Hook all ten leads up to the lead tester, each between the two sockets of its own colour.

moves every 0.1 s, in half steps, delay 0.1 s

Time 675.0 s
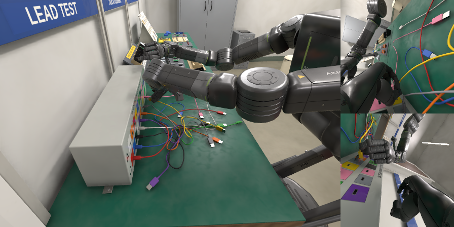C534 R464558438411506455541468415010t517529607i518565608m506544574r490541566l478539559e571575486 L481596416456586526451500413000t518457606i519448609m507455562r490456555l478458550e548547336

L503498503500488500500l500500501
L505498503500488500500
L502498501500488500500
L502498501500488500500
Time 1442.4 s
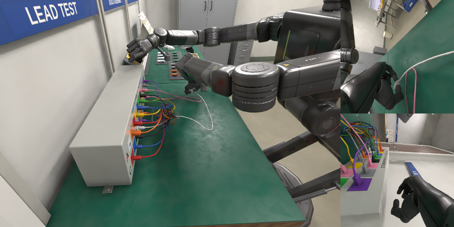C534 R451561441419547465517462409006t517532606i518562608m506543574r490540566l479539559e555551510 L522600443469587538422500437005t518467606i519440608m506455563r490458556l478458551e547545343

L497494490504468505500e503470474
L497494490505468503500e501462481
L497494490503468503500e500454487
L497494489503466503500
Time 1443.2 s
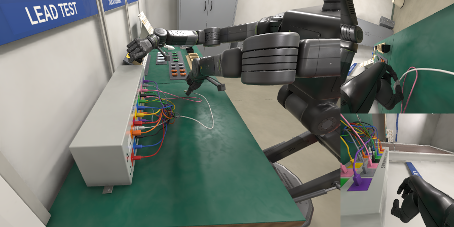C534 R451562441419547465517462409006t517532606i518562608m506543574r490540566l479539559e555551510 L519599439451584522458499409005t518467606i519440608m506455563r490458556l478458551e548526338

L504498486501466502500e501536481
L500498485501464502500
L498496486501466504500
L500494487501466504500
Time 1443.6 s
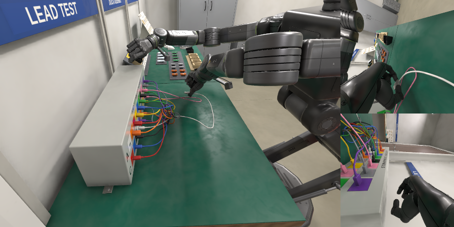C534 R451562441419547465517462409006t517532606i518562608m506543574r490540566l479539559e555552510 L519599436447584510480499402005t518467606i519440608m506455563r490458556l478458551e548529335

L500496485501466504500
L500496485501466502500
L500496485501466502500
L500496487501466502500
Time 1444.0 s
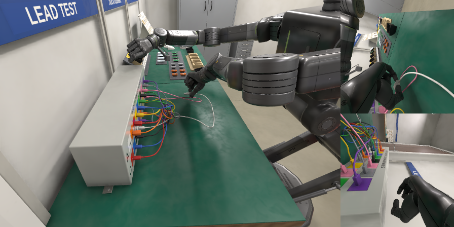C534 R451561442419547465517462409006t517532606i518562608m506543574r490540566l479539559e555552510 L518598433444583498503499400005t518467606i519440608m506455563r490458556l478458551e549537334

L502496487501468502500
L502496487501468502500
L502498485499468502500
L504498484499466502500
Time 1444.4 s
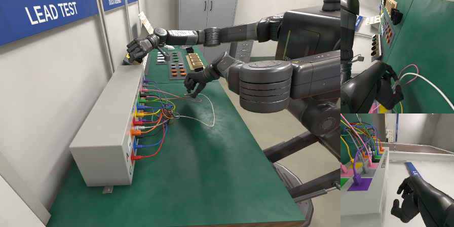C534 R451562442419547465517462409006t517532606i518562608m506543574r490540566l479539559e555552510 L518598430446583486526500403005t518467606i519440608m506455563r490458556l478458551e548541336

L503498482501466502500e496506522
L505498482501466502500
L504500480498468501500
L507500481498468501500
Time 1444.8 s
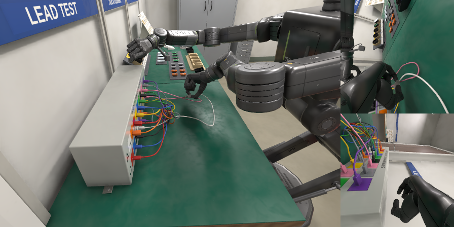C534 R451562442419547465517462409006t517532606i518562608m506543574r490540566l479539559e555552510 L518598426450582473547500412005t518467606i519440608m506455563r490458556l478458551e548543340

L504500480500466500500
L505500482501466502500
L504500480500466500500
L506500479500468500500
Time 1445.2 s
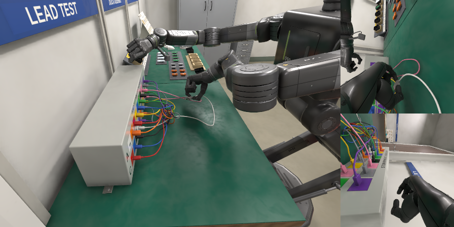C534 R451562442419547465517462409006t517532606i518562608m506543574r490540566l479539559e555552510 L519598422457582462566500425005t518467606i519440608m506455563r490458556l478458551e547546344

L506500479500468500500e498502521
L506500479498468501500e497492524
L506498479498466501500e497494526
L506498479500466500500e499504523
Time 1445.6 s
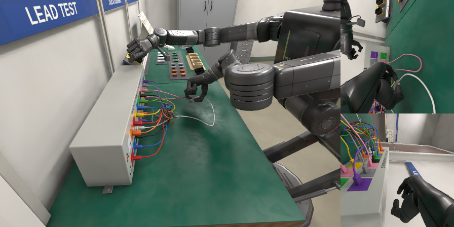C534 R451561441419547465517462409006t517532606i518562608m506543574r490540566l479539559e555551510 L521599418467582454581500442005t518467606i519440608m506455563r490458556l478458551e547547348

L506500479500466500500e501510518
L506500477500466500500
L506500473500466500500
L509502468500468500500
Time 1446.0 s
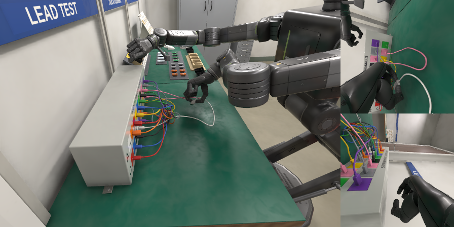C534 R451561442419547465517462409006t517532606i518562608m506543574r490540566l479539559e555551510 L522599414479582447593500462005t518467606i519440608m506455563r490458556l478458551e547548352

L512504457498468501500e499500496
L513506448498468501500e497486489
L517506438500466500500e496472480
L516504437500468500500e497468476
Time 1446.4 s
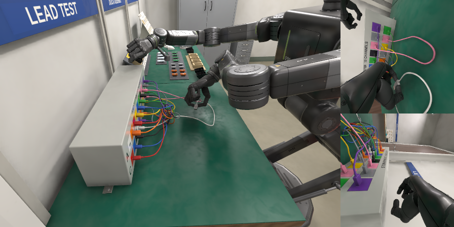C534 R451562441419547465517462409006t517532606i518562608m506543574r490540566l479539559e555552510 L524600406491582443599500484005t518467606i519440608m506455563r490458556l478458551e547548351

L512502457500480500500e498476486
L507500481
L503498497500498500500
hold
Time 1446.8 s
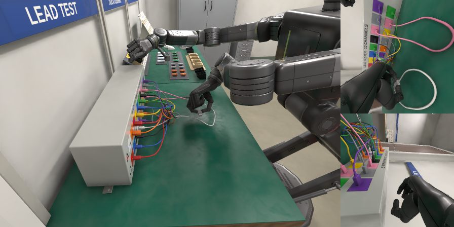C534 R451562441419547465517462409006t517532606i518562608m506543574r490540566l479539559e555552510 L527601397499582443600500499005t518467606i519440608m506455563r490458556l478458551e547544347

hold
L508498464500498500500e501478475
L515500433500496500500e502456451
L515498426e505446446
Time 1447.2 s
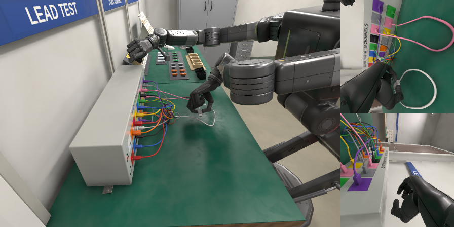C534 R451562442419547465517462409006t517532606i518562608m506543574r490540566l479539559e555551510 L527601396500582443600500499005t518467606i519440608m506455563r490458556l478458551e547543346

L512498444e505454463
L506498471e502472480
hold
L502498499
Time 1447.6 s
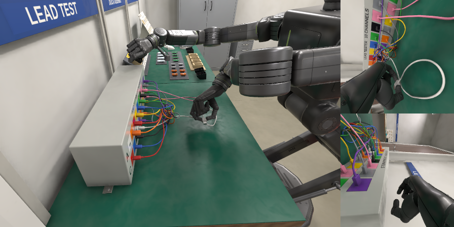C534 R452561441419547465517463409006t517532606i518562608m506543574r490540566l479539559e555551510 L529601384500582443600500501005t518467606i519440608m506455563r490458556l478458551e548534338

hold
hold
hold
L507496496504498501500e502494493
L511496495511494501500e503488489
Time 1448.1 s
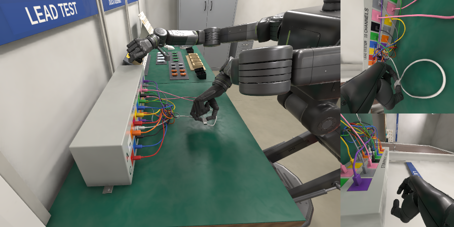C534 R451561441419547465517462409006t517532606i518562608m506543574r490540566l479539559e555552510 L529601384501582443600500501005t518467606i519440608m506455563r490458556l478458551e547534338

L513494494513492502500e504486484
L513496494515490500500e504486486
L513494494515490500500e504484486
L515494493513490500500e504484486
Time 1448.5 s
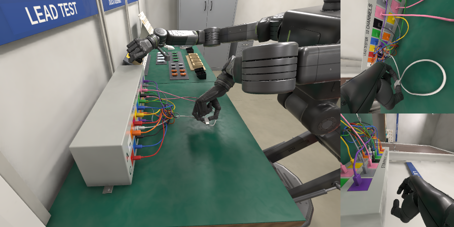C534 R451562441419547465517462409006t517532606i518562608m506543574r490540566l479539559e555551510 L531601384503586449600500506005t518467606i519440608m506455563r490458556l478458551e548531336

L513496494511492501500e503486489
L511494497511492501500e503484491
Le502490493
hold
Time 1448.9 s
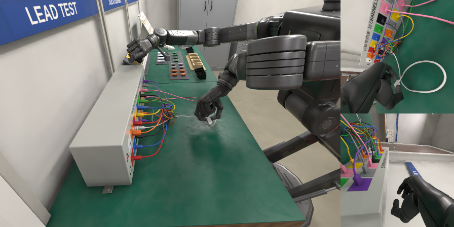C534 R451562441419547465517462409006t517532606i518562608m506543574r490540566l479539559e555552510 L534601383505590457599500512005t518467606i519440608m506455563r490458556l478458551e549528333

L503500497
hold
hold
hold
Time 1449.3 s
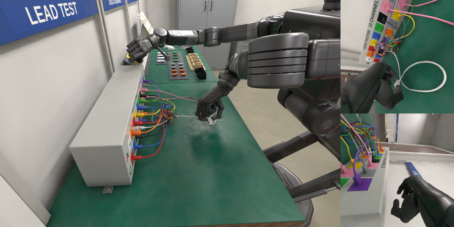C534 R451562442419547465517462409006t517532606i518562608m506543574r490540566l479539559e555551510 L534601383506590458599500513005t518467606i519440608m506455563r490458556l478458551e549528333

L502510493502494501500e499494502
L503520489504488501500e498490509
L503524489502488501500e498496507
L502518493
L503518497
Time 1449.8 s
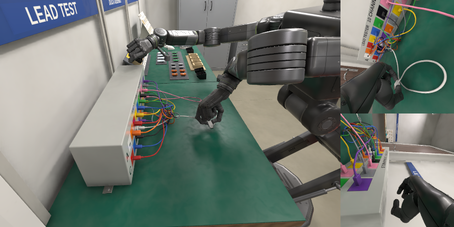C534 R451562441419547465517463409006t517532606i518562608m506543574r490540566l479539559e555551510 L534604382508591460598500519005t518467606i519440608m506455563r490458556l478458551e549527334

L504514499502500499500
L504508499
L501502498
hold
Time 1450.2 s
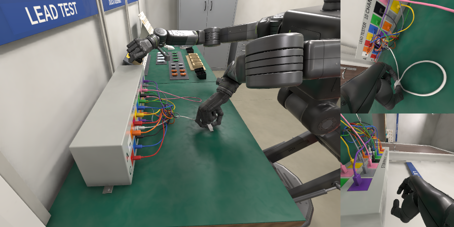C534 R451562442419547465517462409006t517532606i518562608m506543574r490540566l479539559e555551510 L535607382508591460598500519005t518467606i519440608m506455563r490458556l478458551e549529334

hold
hold
Li501509495m500500501l500501501
Lt499498499i500502498m500501505r500502502l501502502
Lt499505500i499494499m500502510r500502507l501501505
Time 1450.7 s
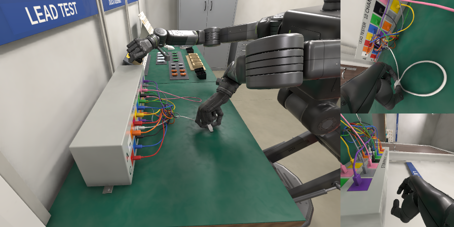C534 R451562441419547465517462409006t517532606i518562608m506543574r490540566l479539559e555551510 L535607382508591460598500519005t518467606i519440608m506455563r490458556l478458551e549529334

Lt499507501i499492500m500500508r500501506l501501505
Lt499508501i498492500m500500506r500500504l500501503
Lt499504500i499496500r500500502l500500502
Lt500501500r500500502l500500502
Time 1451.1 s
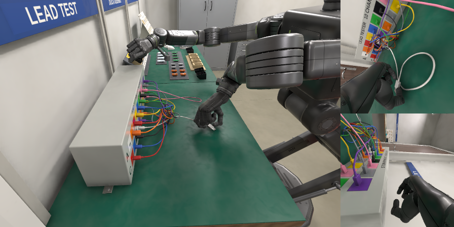C534 R451562441419547465517462409006t517532606i518562608m506543574r490540566l479539559e555551510 L535607382508591460598500519016t517475607i517432608m506456573r490460563l478460556e549529334

Lt500499500r500500502
Lr500500502
Lr500500502l500500501
hold
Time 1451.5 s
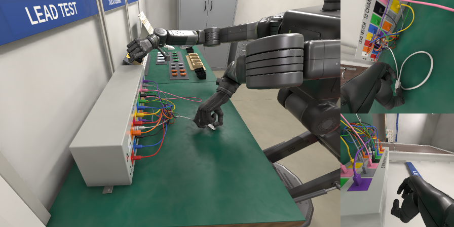C534 R451562441419547465517462409006t517532606i518562608m506543574r490540566l479539559e555551510 L535607382508591460598500519016t517474607i517431607m506456574r490460565l478460558e549529334

L502496499
L502492499l501501501
L502490499
L501488498
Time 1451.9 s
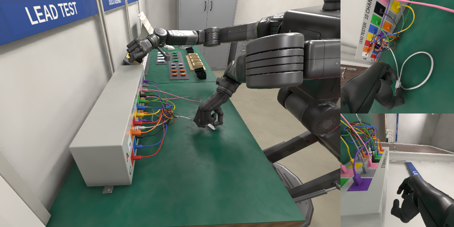C534 R451562441419547465517462409006t517532606i518562608m506543574r490540566l479539559e555551510 L535606382508591460598500519015t517474607i517431607m506456574r490460566l479461559e549529334

L503486497
L501482498
L502482499
L502486499
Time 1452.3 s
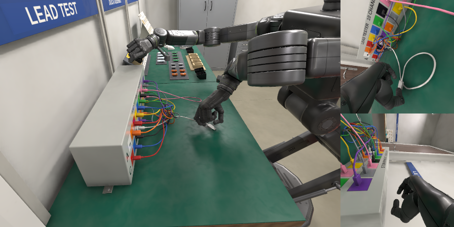C534 R451562441419547465517462409006t517532606i518562608m506543574r490540566l479539559e555551510 L535604382508591460598500519015t517474607i517431607m506456574r490460566l479461560e549527333

hold
hold
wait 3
L501488498
L501480498
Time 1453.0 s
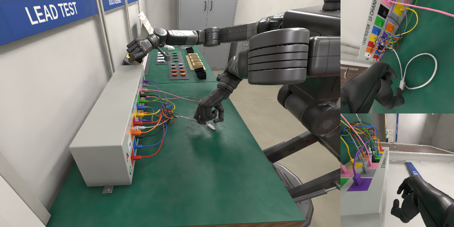C534 R451562441419547465517462409006t517532606i518562608m506543574r490540566l479539559e555551510 L535603382508591460598500519015t517474607i517431607m506456574r490460566l479461560e549526333

L502482499
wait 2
L501498498
hold
Lt500501501i499499502
